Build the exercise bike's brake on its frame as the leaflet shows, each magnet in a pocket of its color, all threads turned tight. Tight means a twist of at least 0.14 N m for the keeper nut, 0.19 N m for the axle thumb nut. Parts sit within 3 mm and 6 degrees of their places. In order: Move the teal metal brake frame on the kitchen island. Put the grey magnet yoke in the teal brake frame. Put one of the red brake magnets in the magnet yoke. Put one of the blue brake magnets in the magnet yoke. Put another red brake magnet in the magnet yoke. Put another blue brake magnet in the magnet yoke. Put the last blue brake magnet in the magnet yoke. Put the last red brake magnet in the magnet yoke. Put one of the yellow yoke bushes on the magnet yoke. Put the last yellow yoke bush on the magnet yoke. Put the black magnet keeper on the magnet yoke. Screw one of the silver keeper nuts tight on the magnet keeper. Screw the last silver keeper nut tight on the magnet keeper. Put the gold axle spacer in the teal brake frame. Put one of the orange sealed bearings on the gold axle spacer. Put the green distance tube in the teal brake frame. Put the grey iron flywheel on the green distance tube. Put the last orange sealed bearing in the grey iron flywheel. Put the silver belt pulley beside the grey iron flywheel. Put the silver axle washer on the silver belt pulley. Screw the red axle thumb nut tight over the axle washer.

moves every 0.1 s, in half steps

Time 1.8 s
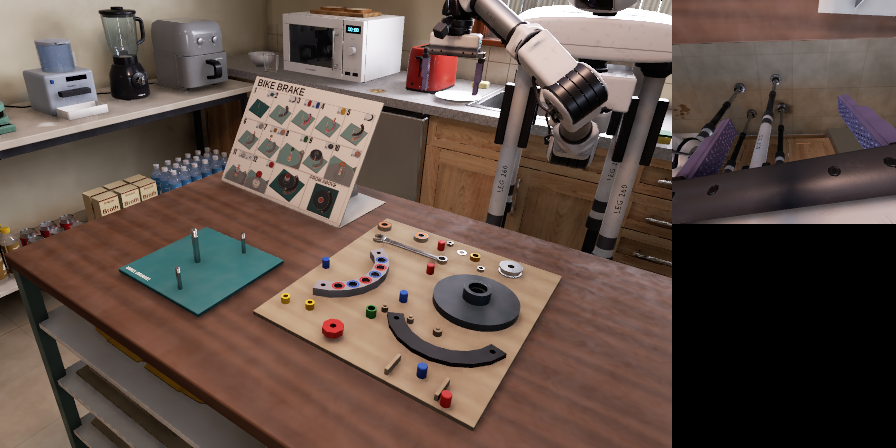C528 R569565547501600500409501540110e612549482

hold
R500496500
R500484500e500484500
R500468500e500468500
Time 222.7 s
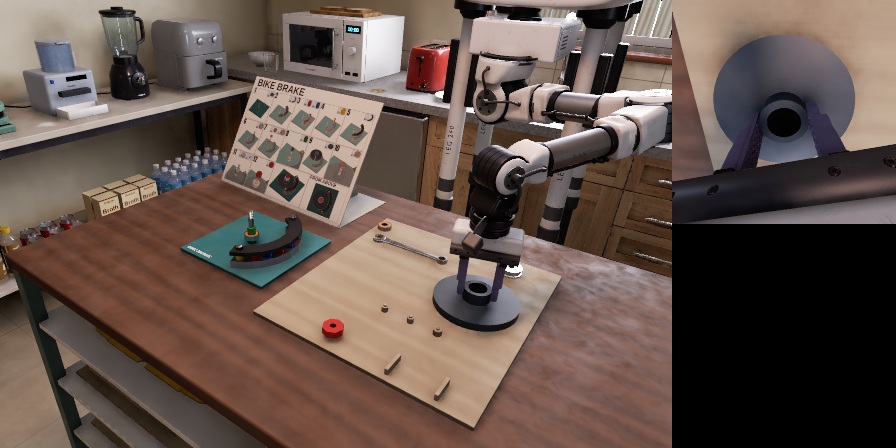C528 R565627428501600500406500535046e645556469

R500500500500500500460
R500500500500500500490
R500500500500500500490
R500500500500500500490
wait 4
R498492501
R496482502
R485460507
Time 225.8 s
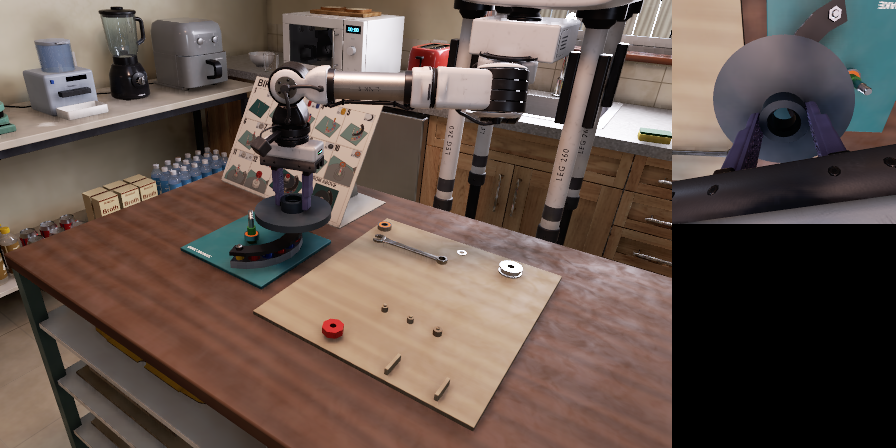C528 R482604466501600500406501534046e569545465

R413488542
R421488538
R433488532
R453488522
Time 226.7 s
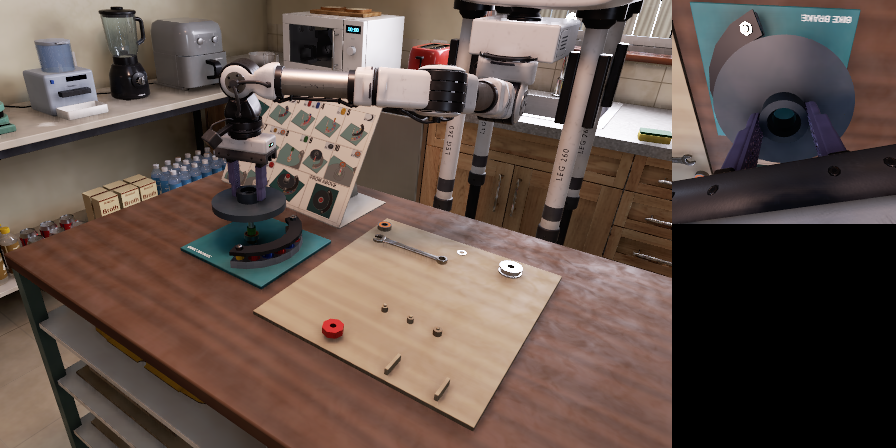C528 R458605477501600500406501535046e548548476

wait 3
R503484501
R503482503
hold
hold
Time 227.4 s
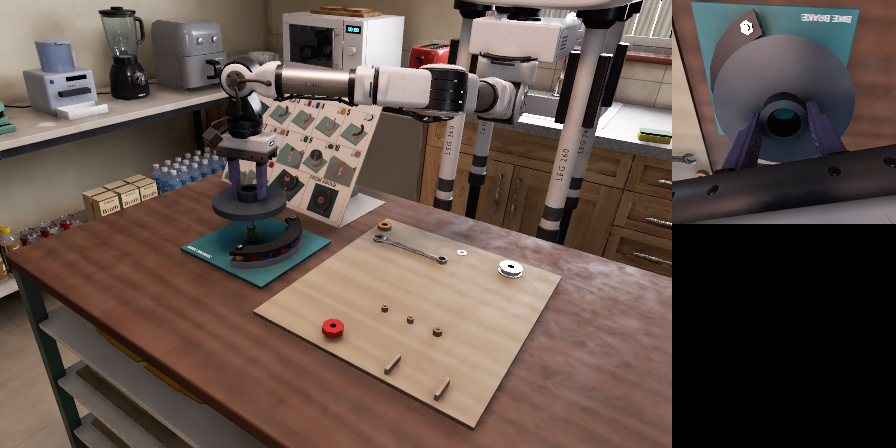C528 R459604477501600500406501535046e549548476

hold
R502496499
R503506501
R503520501
R503528501
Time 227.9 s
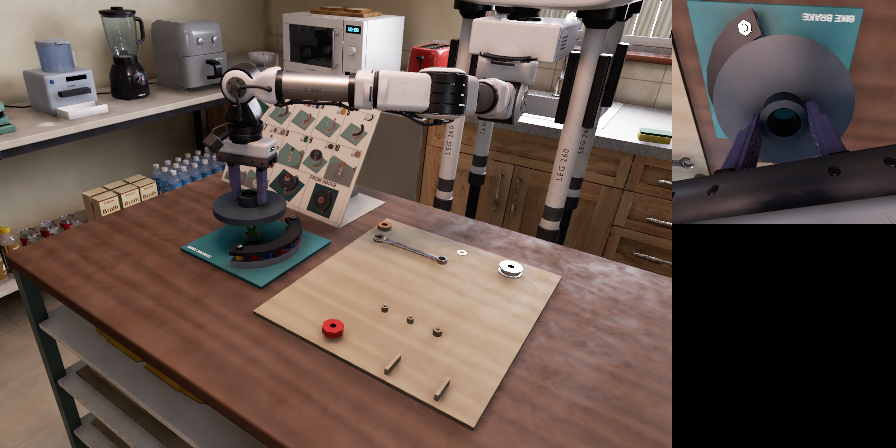C528 R458608477501600500406501535046e549550475

R503534501
R502530499
R503522501
R503514501
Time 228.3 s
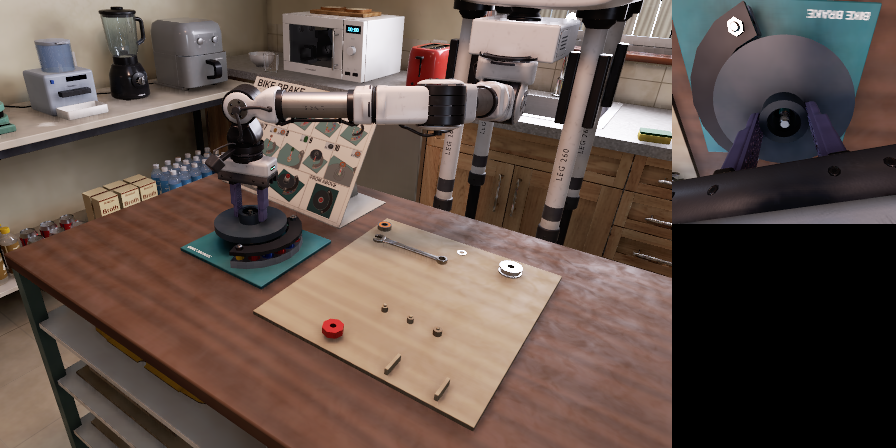C528 R459618477501600500406501535046e549554474

R501504502
R501498502
hold
hold
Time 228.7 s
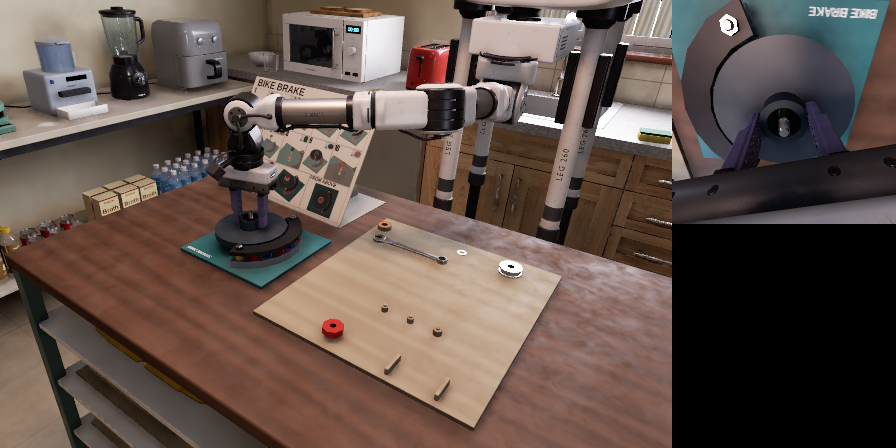C528 R459620477501600500406501535046e548556474

hold
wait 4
R503488501
R503492501
R503498501
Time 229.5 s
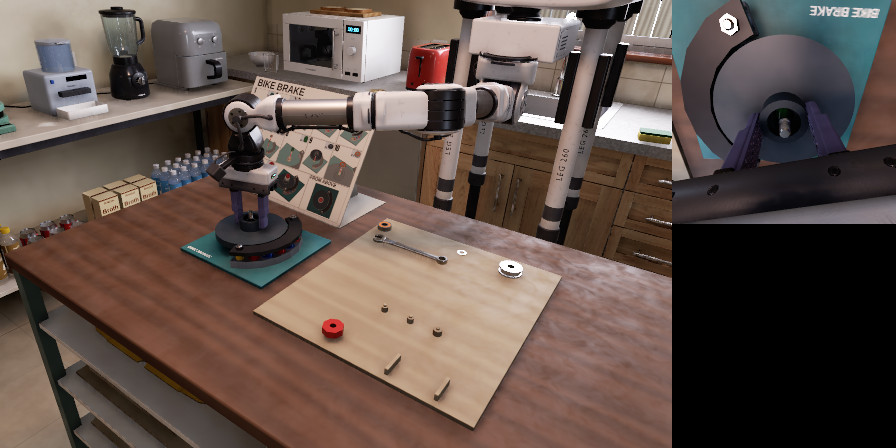C528 R459621477501600500406501535046e549556474

R501500502
R501500502
R501504502
R500488500500500500500
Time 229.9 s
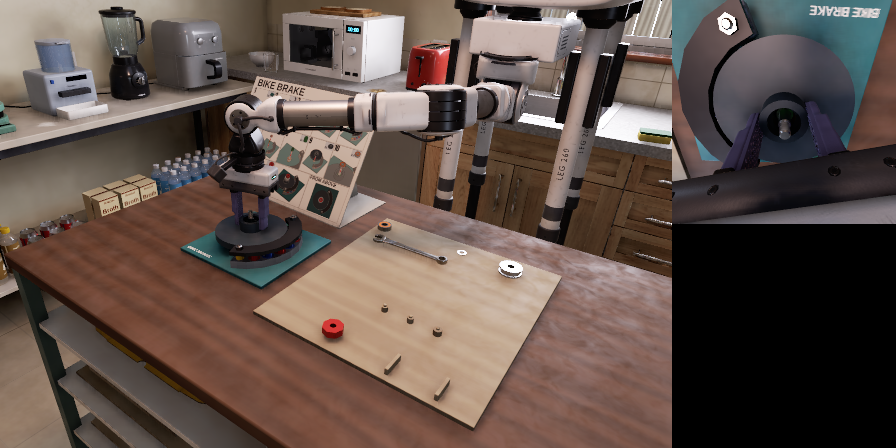C528 R459622477500600500406500535046e549557474

hold
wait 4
R501488502
hold
R501490502
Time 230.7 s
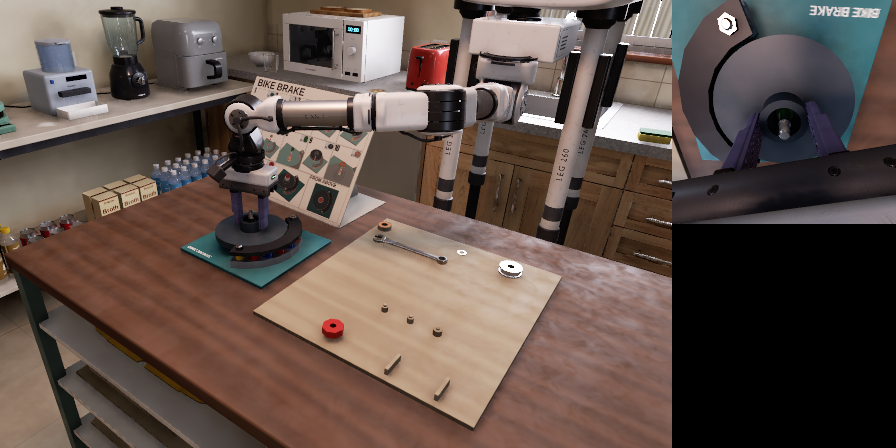C528 R459621477501600500406501535046e549556474

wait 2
R501492502
hold
R501496502
R501502502
R501506502
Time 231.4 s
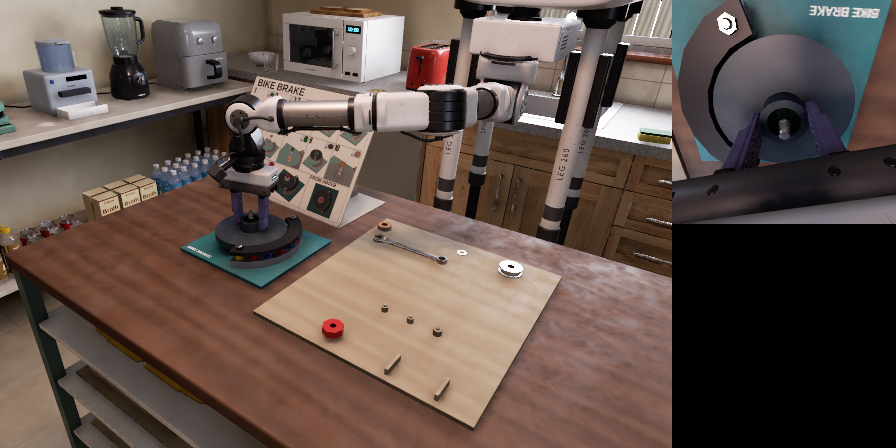C528 R459622477500600500406500534046e549557474

R500488500500500500500
R500486500
hold
hold
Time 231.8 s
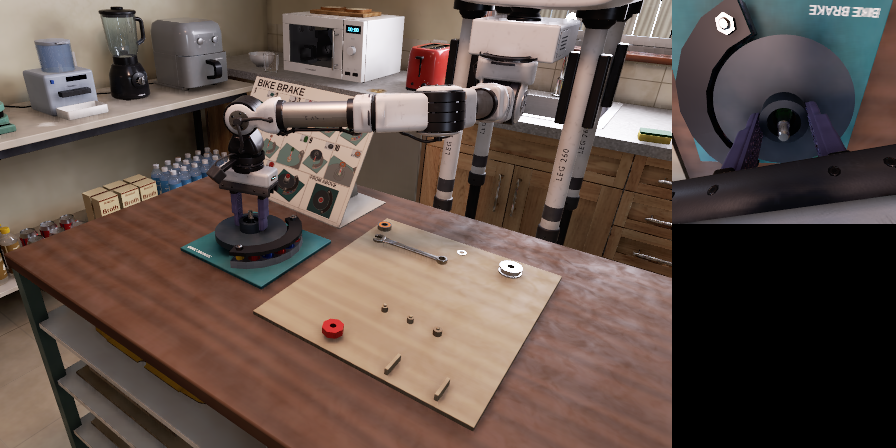C528 R459622477500600500406500535046e549557474

hold
hold
hold
R503486503499500498500
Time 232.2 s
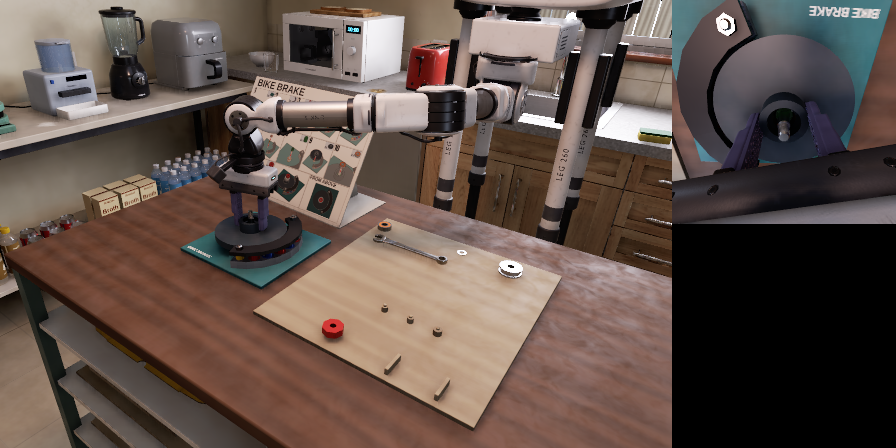C528 R458622477500600500406500535046e549557474

hold
R503488501500500500500
hold
hold
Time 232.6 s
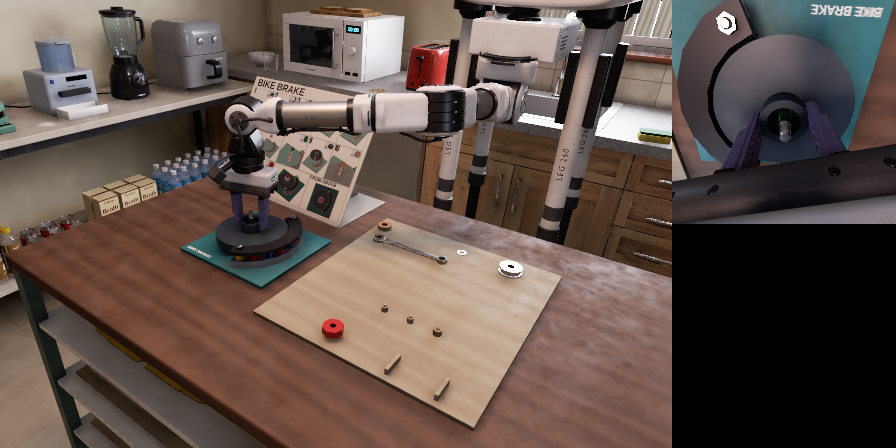C528 R459622477501600500406501534046e549557474

R501488502
R501492502
R501496502
R503496501
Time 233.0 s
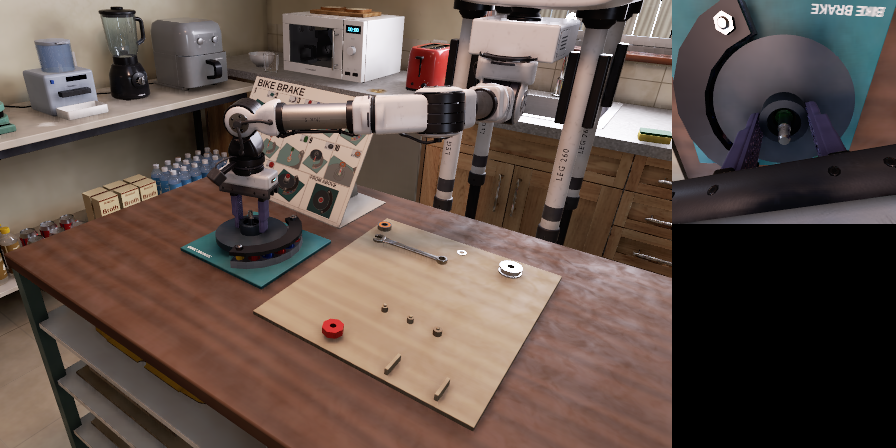C528 R459624477501600500406501534046e548557474

R503492501
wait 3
R501488502500500500510
R501498502
hold
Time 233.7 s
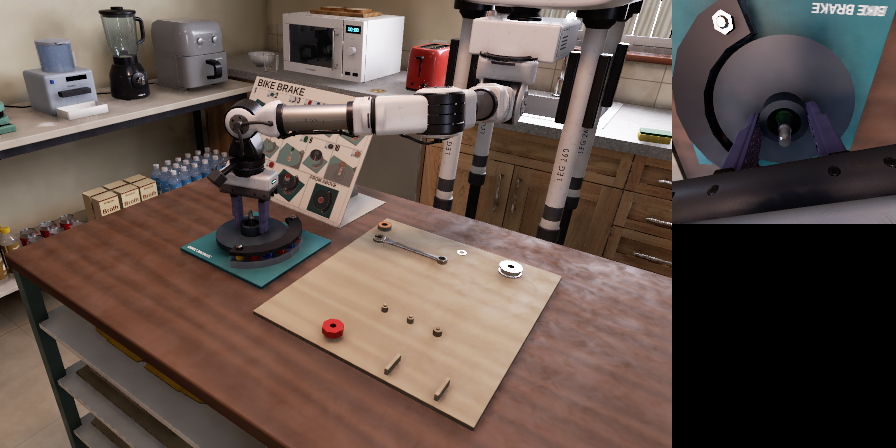C528 R459624477501600500406501534049e549558474

hold
hold
hold
R502504499
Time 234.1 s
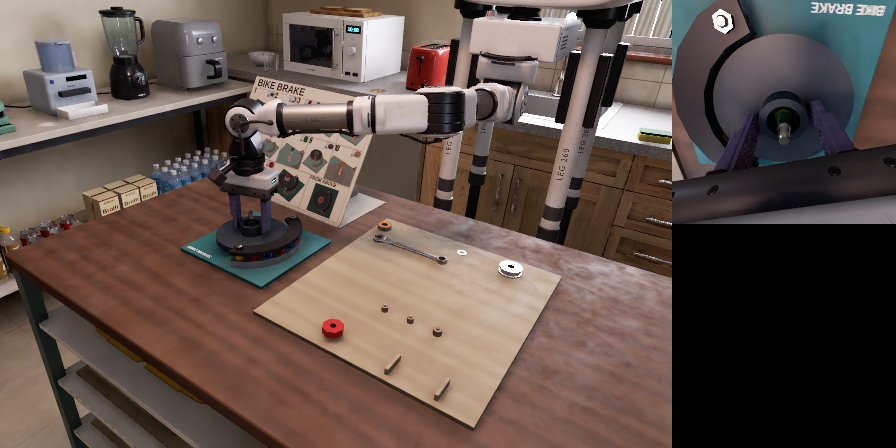C528 R459623477501600500406501534056e548557474

hold
hold
R500500500
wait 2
R497502499
hold
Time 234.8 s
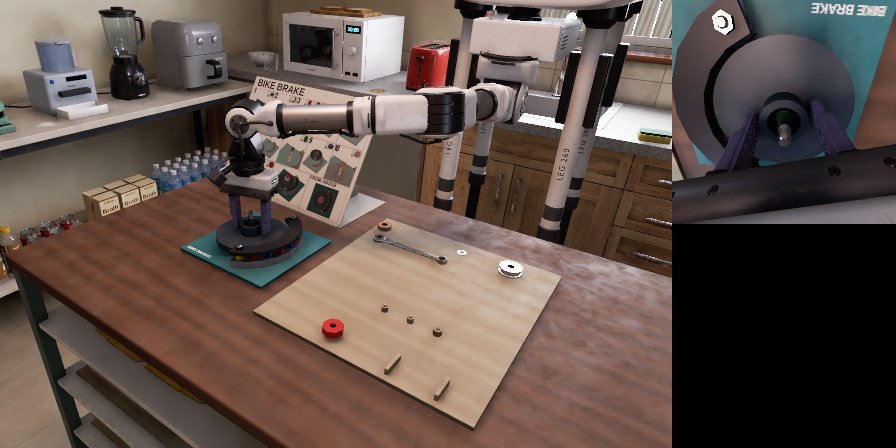C528 R459624477501600500406501535056e548558474

hold
hold
R500482500
R500462500
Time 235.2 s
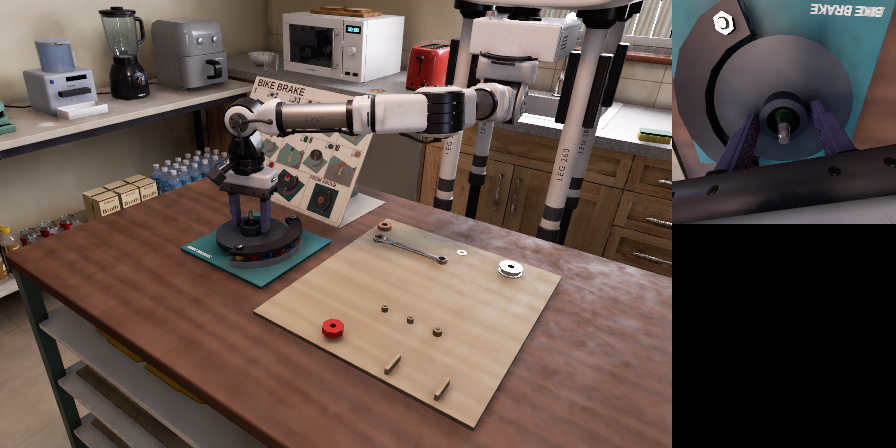C528 R459622477501600500406501535056e548557474

R502434499
R506418499
R522426501
R544450504502500499488
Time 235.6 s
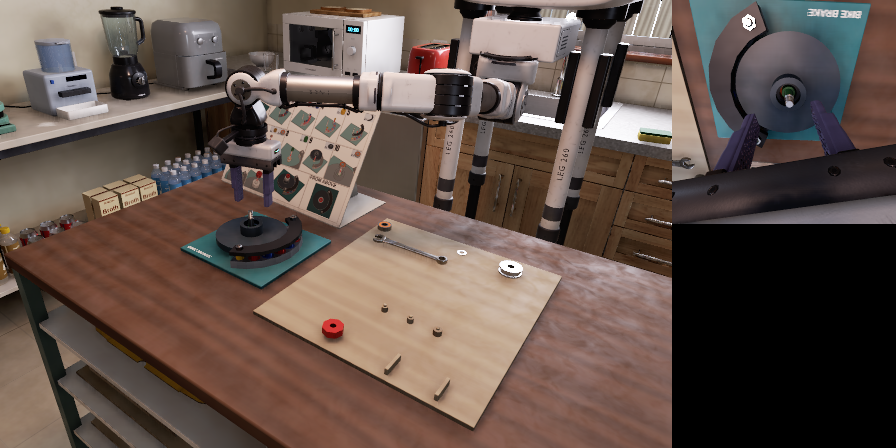C528 R462607477501600500406501534056e550550474

R575476505
R601492509504500498500
R619500516505500498500
R625500524507500497500
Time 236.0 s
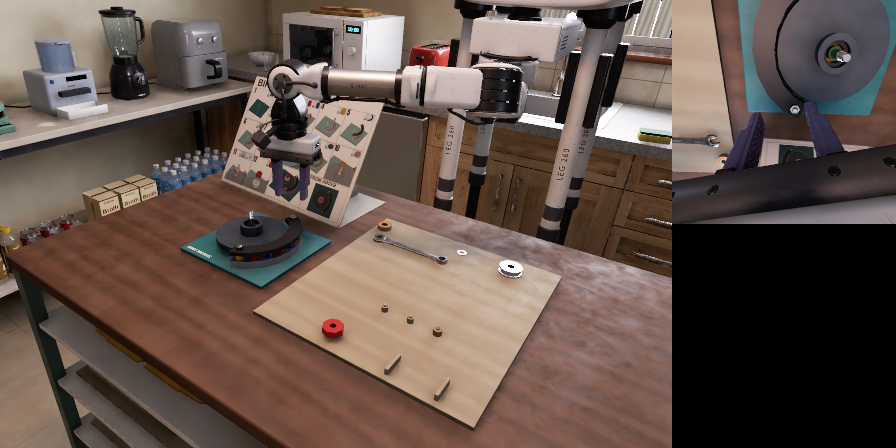C528 R483605480501600502406500534044e569546465

R626502531507500497500
R626500535505502498500
R625500542505502498500
R623500548507500497500
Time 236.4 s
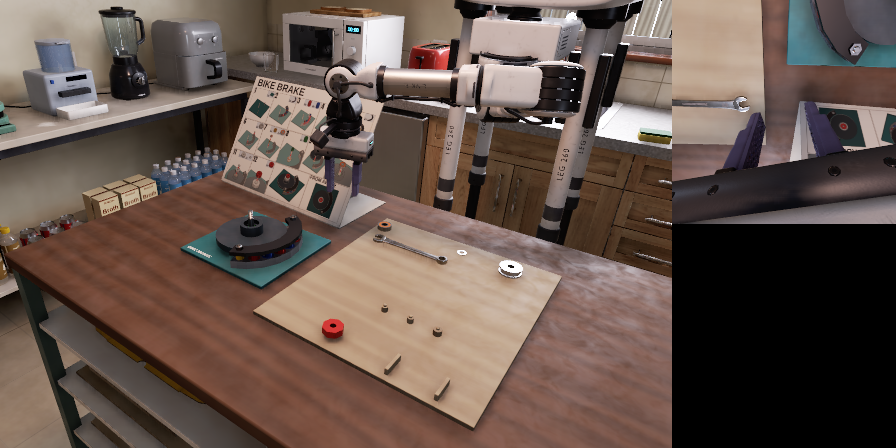C528 R509605487502600506406500535044e593544460

R615502549
R604506550505500498500
R578520541505500496500e562500505
R553538531
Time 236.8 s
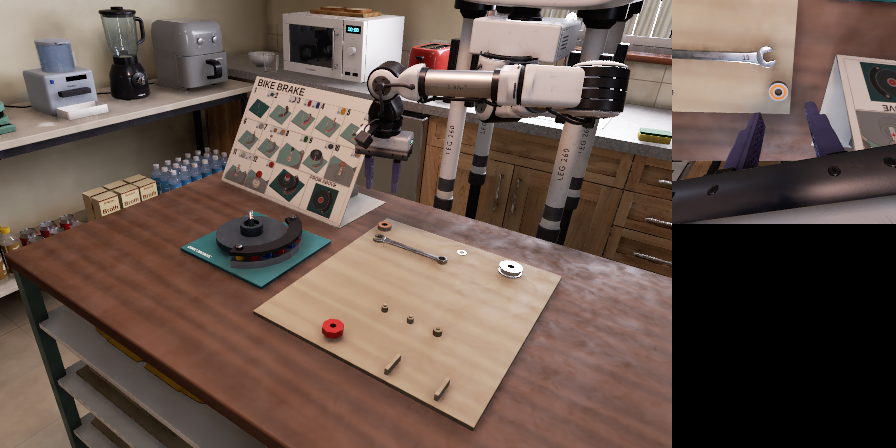C528 R529608496504600508406500535044e611543461

R528556518
R510566507502500499500
R501562502
R500552500
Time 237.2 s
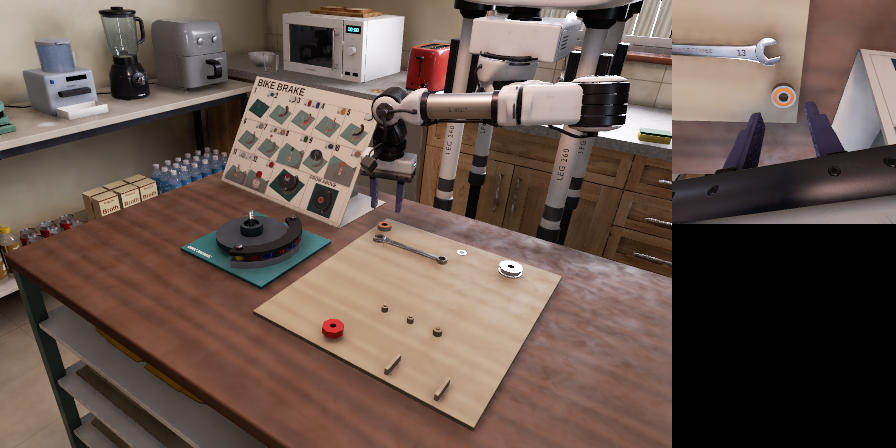C528 R531620498504599509406501535044e612548459

R500534500
R500520500
hold
hold
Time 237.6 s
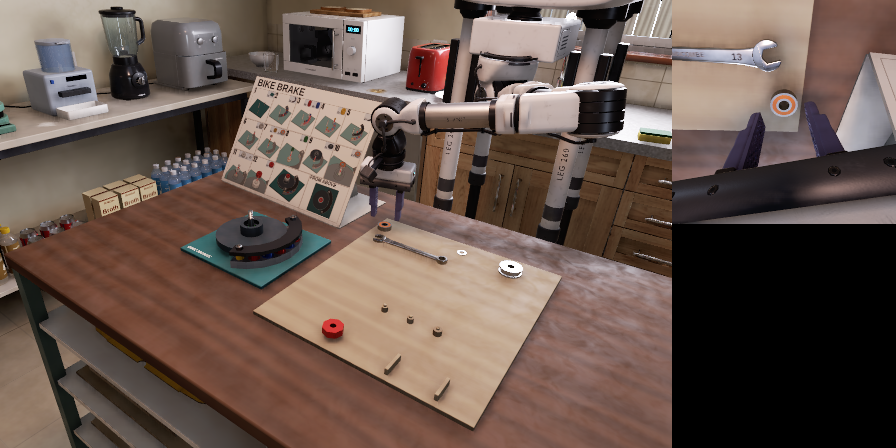C528 R531624498504599509406501535044e611551459

hold
R500506500
R500514500
R500522500
R500526500
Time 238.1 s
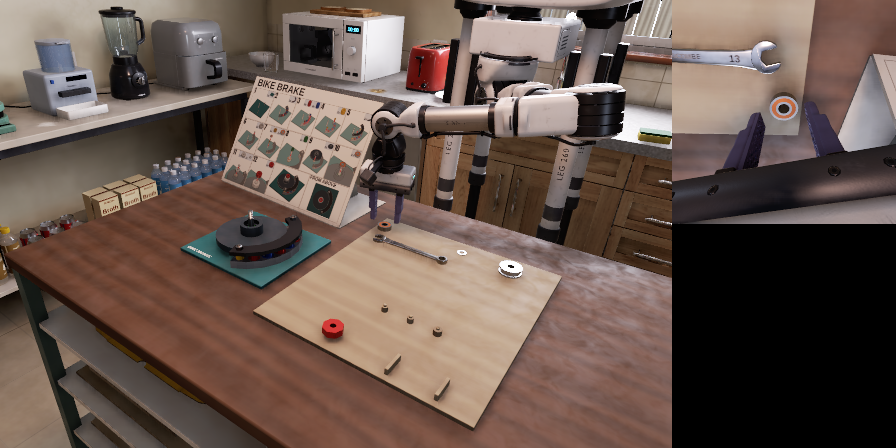C528 R531627498504599509406501535044e611552459

R500520500500502500500
R500512500
hold
hold
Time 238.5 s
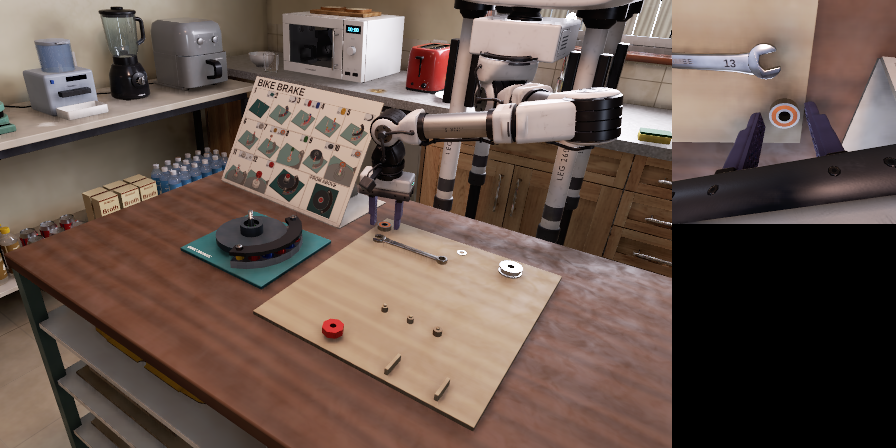C528 R531630498504599509407501536044e611554458

R500500500500500500460
R500500500500500500460
R500500500500500500460
R500500500500500500460
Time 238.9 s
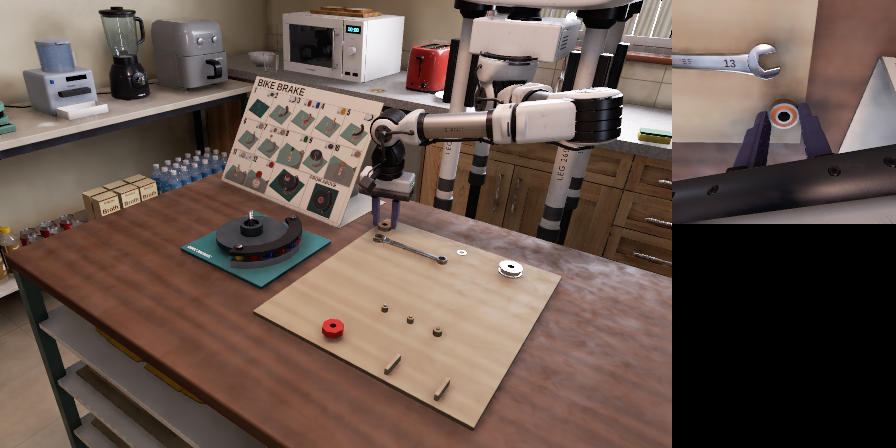C528 R531630498504599509407501536030e611554458

hold
hold
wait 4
R500484500
R500464500
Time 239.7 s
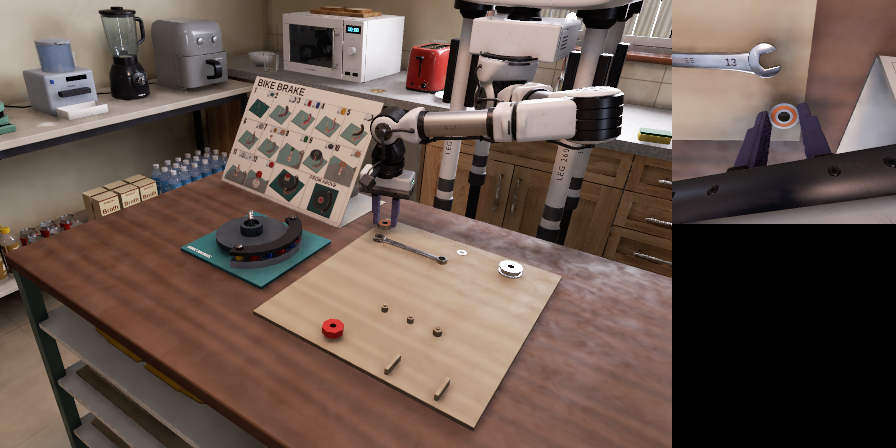C528 R531628497504599509407501536030e611553458

R500432500
R497410499
R486406493
R471420485
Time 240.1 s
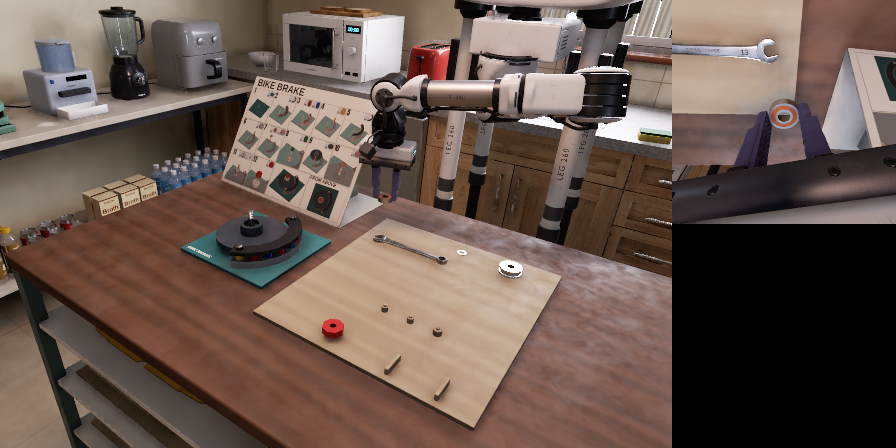C528 R529610497504599509407501536030e612545460

R444450468
R419476458
R396492450
R385500449
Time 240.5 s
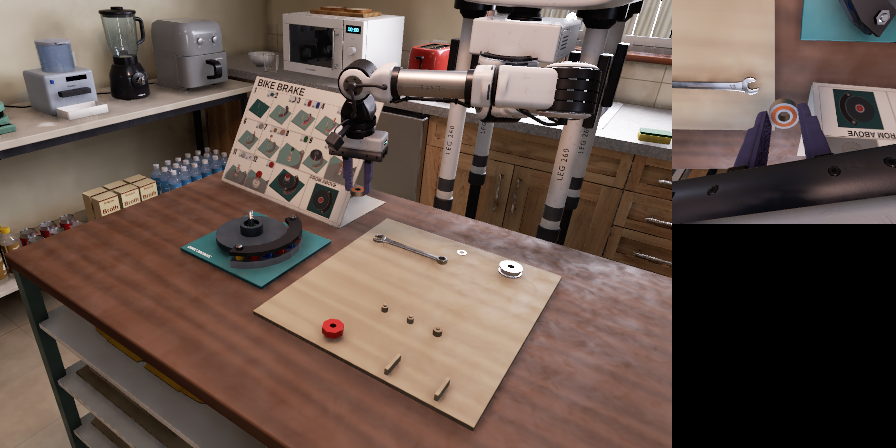C528 R511605488505599510407501536030e599544460

R378502454
R376502460
R374500465
R373502472
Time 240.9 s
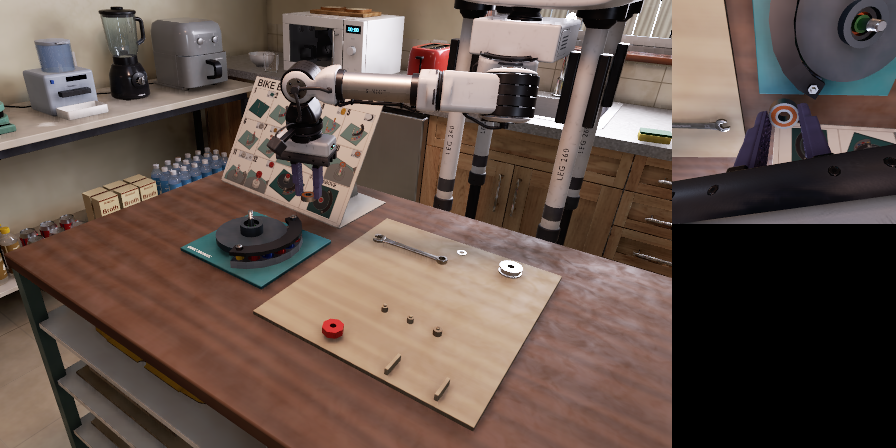C528 R485605480505599510407501536030e575547463

R374504478
R381508484
R403514489
R427520494
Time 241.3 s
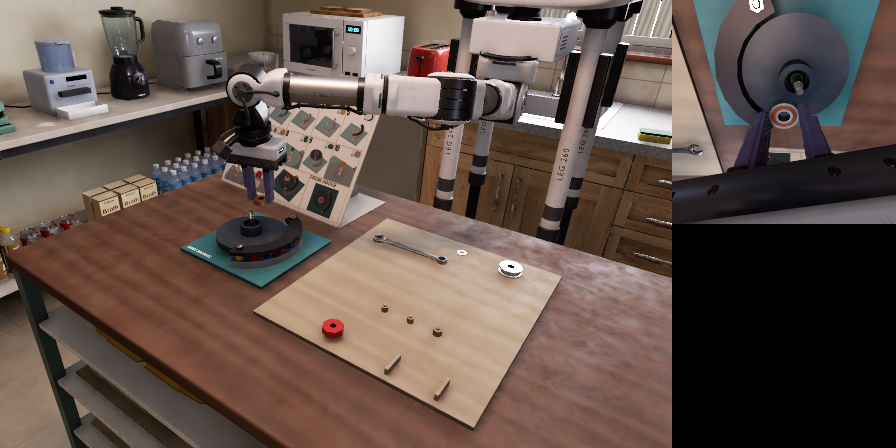C528 R463607477505599510407501536030e552551473

R457518498
R482514499
R495506498
R499502498
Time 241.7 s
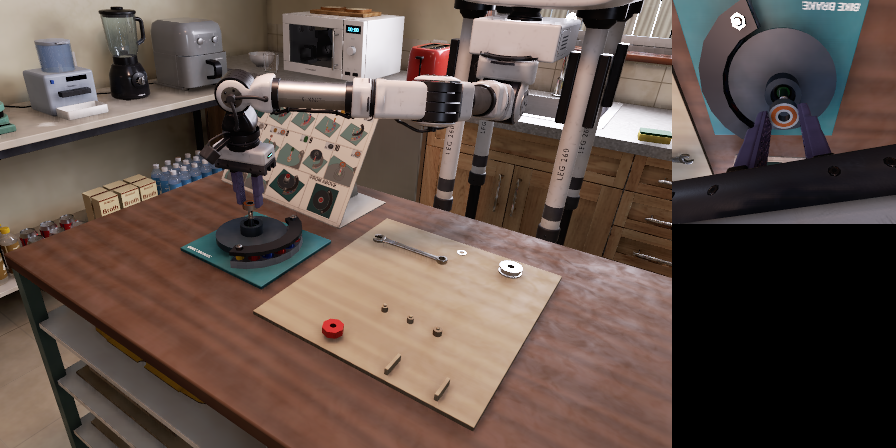C528 R459609477504599509407501536030e546553476

hold
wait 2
R500502500
R500504500
R500508500
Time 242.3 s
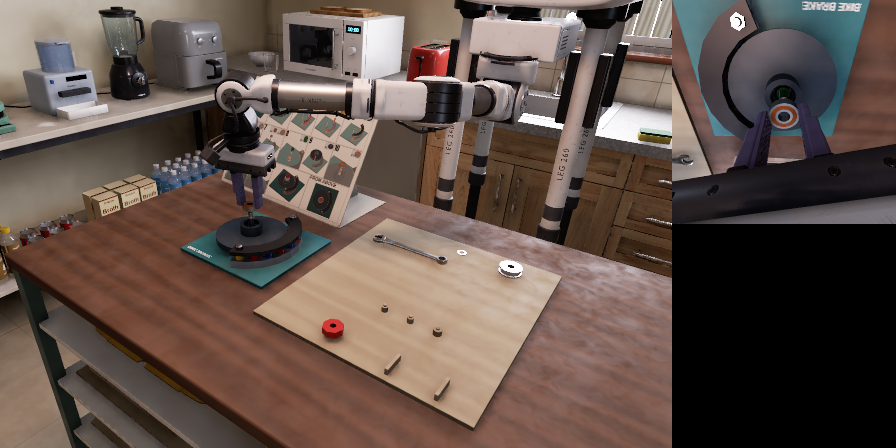C528 R459610477504599509407501536030e546553476

R500510500
R500510500
R500510500
R500512500
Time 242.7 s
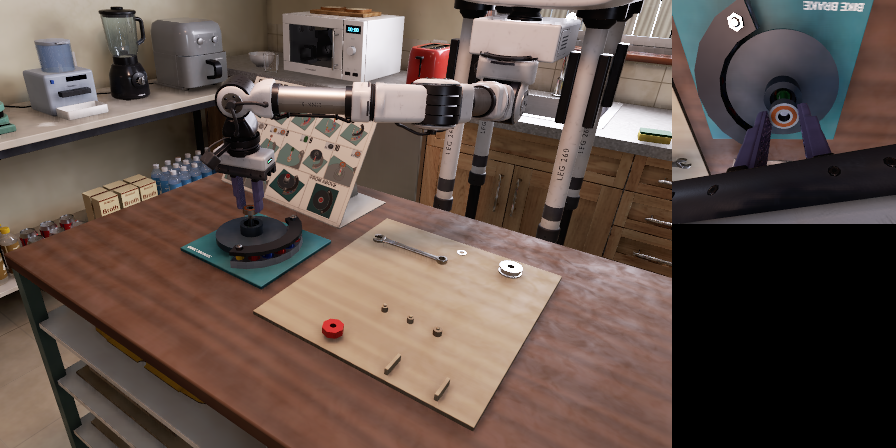C528 R459612477504599509407501536030e546554476

R500512500
R500512500
R500512500
R500512500
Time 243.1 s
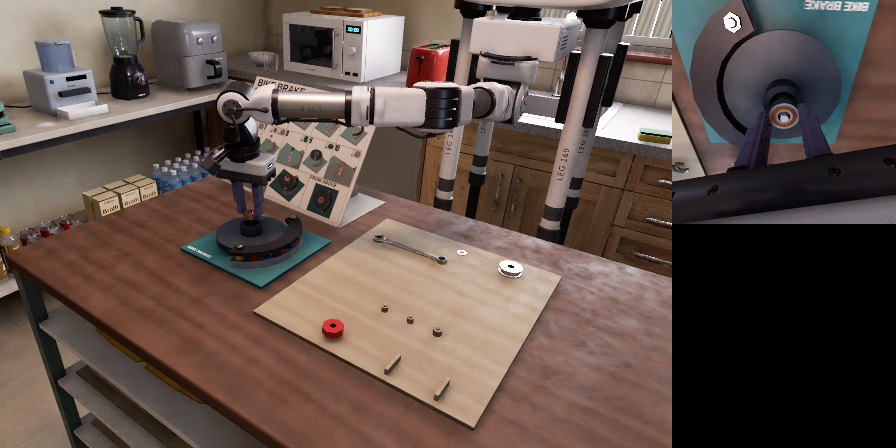C528 R459615477504599509407501536030e546556475

R500512500
R500512500
R500512500
R500510500
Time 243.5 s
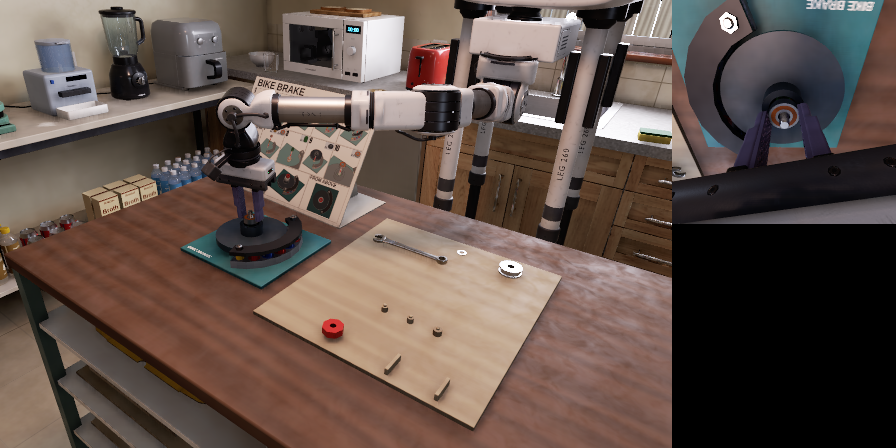C528 R459617477504599509407501536030e546557475

R500510500
R500512500
R500512500
hold
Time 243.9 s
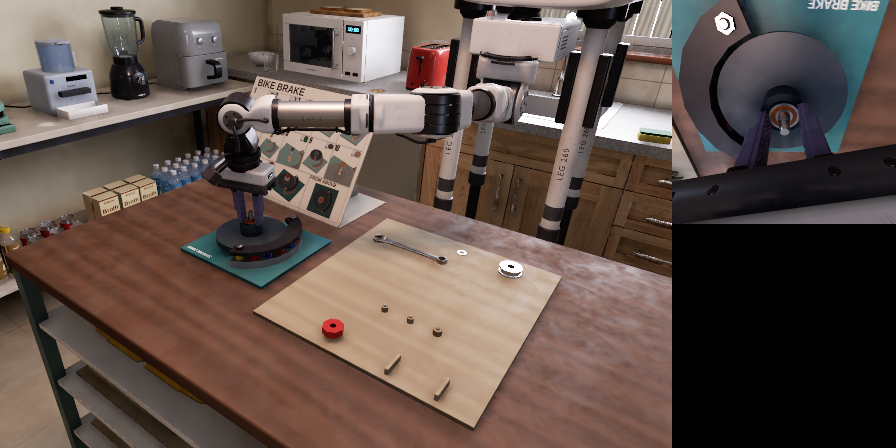C528 R459620477504599509407501536030e546558475

R500502500
hold
hold
R500500500500500500510
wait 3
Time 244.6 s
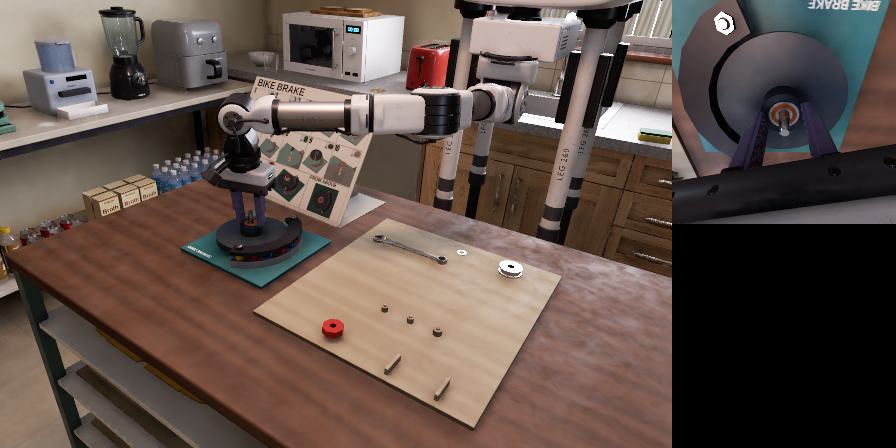C528 R459620477504599509407501536040e546558475

hold
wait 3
R500492500
R500480500
R500464500
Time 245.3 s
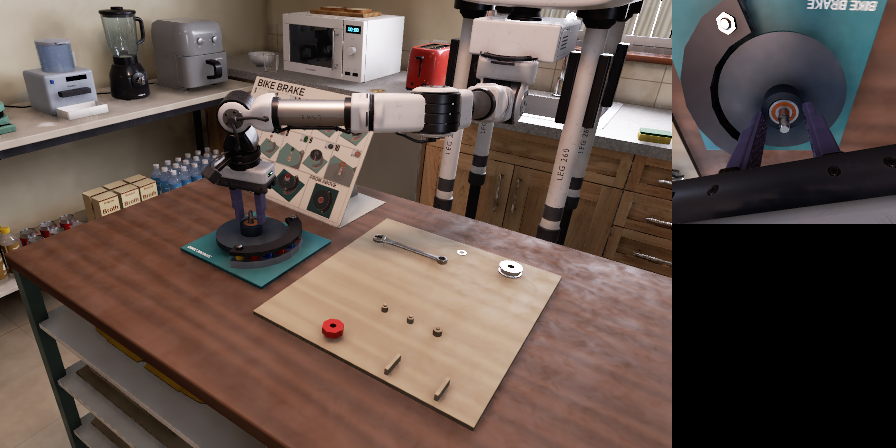C528 R459618477504599509407501536040e546557475

R502454499500500500516
R513456499
R527466497
R553482491498500501500
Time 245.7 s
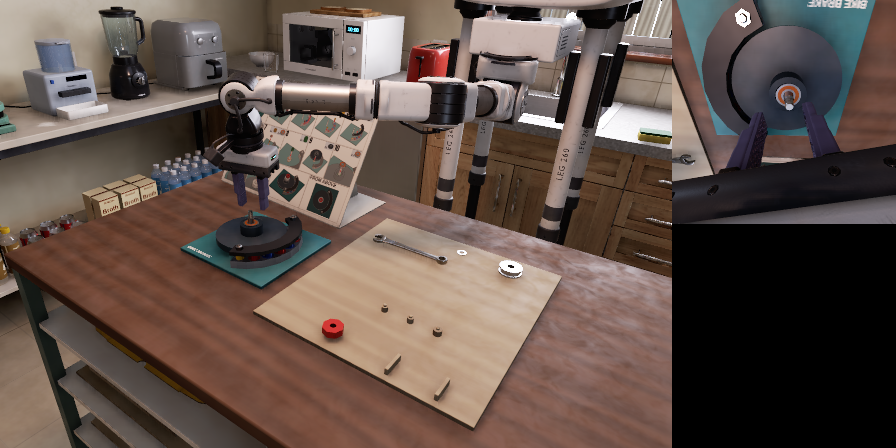C528 R461609477504599509407501536040e549553474

R581494485
R605500481498500501500
R621500480e620478454
R629500479498500501500
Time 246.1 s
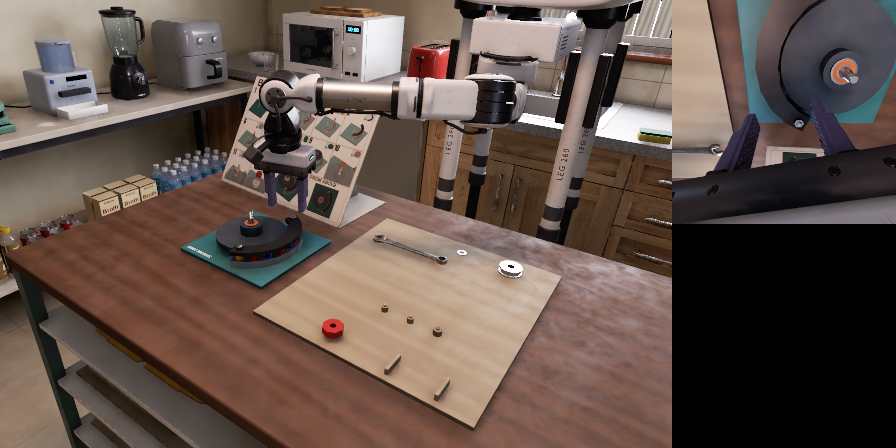C528 R481609473503600507407500536056e570549464

R631500480
R631500480497500499500
R629504479
R629510479
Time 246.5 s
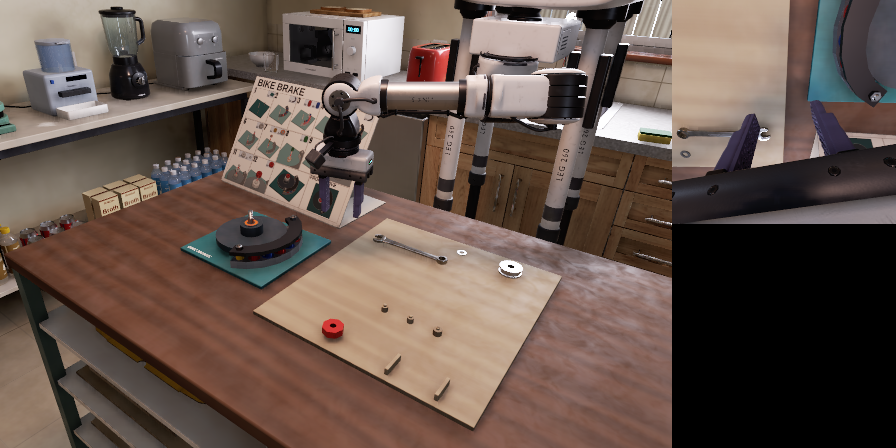C528 R509609468502600505407500536056e597546459

R631516478500500500500
R631522478498500501500
R631528478
R630532481497500499500
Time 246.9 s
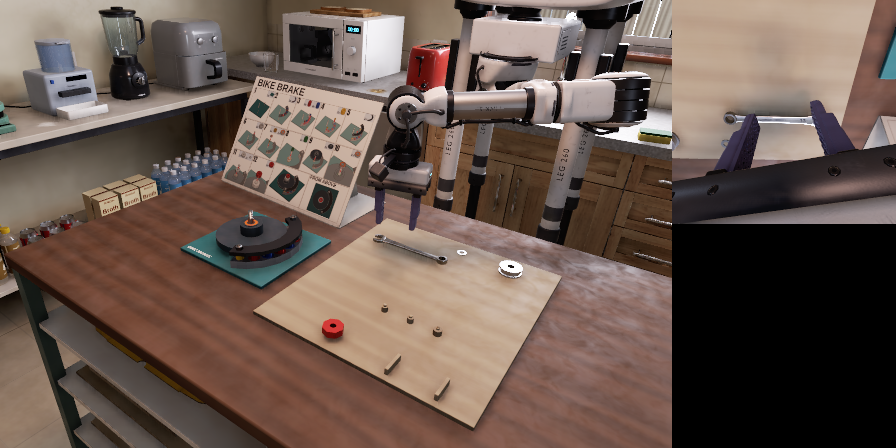C528 R536613464501600504407500536056e625548462

R629534479
R629534479498500501500
R629530479498500501500
R629526479
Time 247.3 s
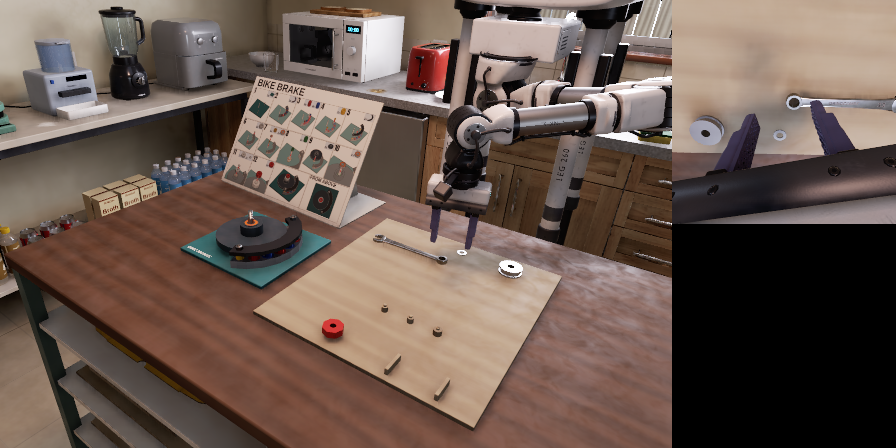C528 R563620459500600502407500536056e651551474

R625522481497500499500
R609518483
R586512487
R555508490
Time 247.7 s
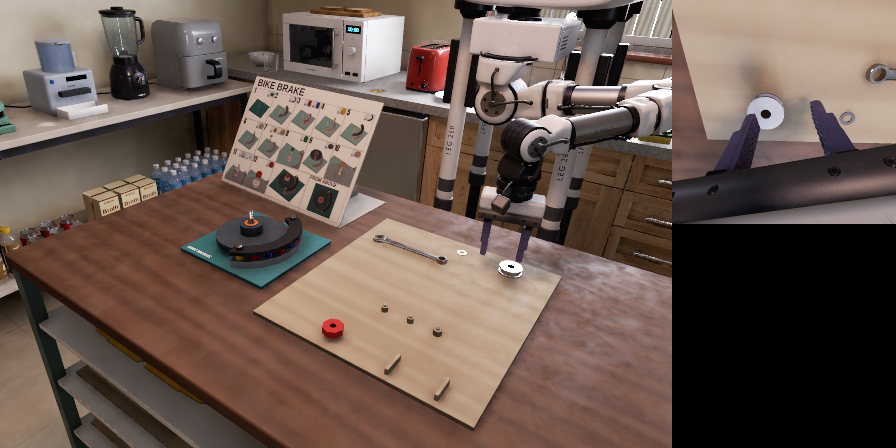C528 R585624455500600501407500536056e668554489

R531504495
R512502497
R504502498498500501500
hold
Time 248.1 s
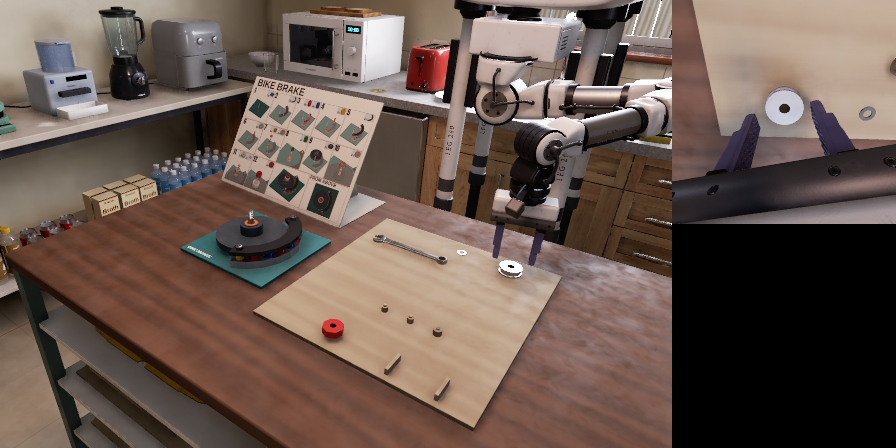C528 R589624454500600501407500536056e671554492

hold
R498508501
R498518501
R498528501
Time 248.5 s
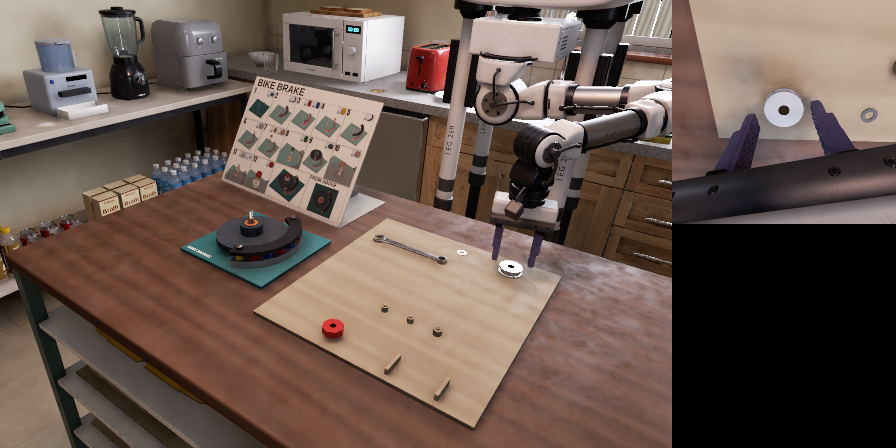C528 R589626455500600500407500536056e671555492

R500530500
R500524500
R500514500
hold
